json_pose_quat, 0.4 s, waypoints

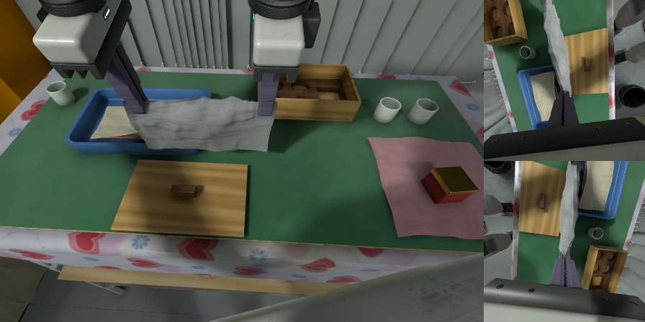R 435 -120 197, 18 -5 -98, 95 -25 18, 2. L 486 84 197, 18 -4 -98, -95 25 -18, 2. Base. Head -12 53. Camera 142 -16 458, 58 -13 -80, -22 -98 0
{"right": {"position": [0.435, -0.120, 0.197], "rotation": [0.074, 0.790, 0.606, 0.056], "gripper": 0.002}, "left": {"position": [0.486, 0.084, 0.197], "rotation": [0.058, -0.607, 0.790, -0.070], "gripper": 0.002}, "base": [0.000, 0.000, 0.000], "head": [-0.217, 0.930]}

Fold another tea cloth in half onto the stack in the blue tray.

{"right": {"position": [0.455, -0.071, 0.199], "rotation": [0.088, 0.786, 0.608, 0.069]}, "left": {"position": [0.504, 0.135, 0.199], "rotation": [0.071, -0.609, 0.785, -0.086]}, "base": [-0.001, 0.000, -0.001]}
